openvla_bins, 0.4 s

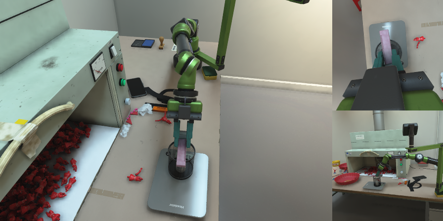R 48 93 611, -5 98 17, -99 -7 9, 24. Camera 615, -1 -75 -66

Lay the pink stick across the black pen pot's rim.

128 132 131 128 128 128 57
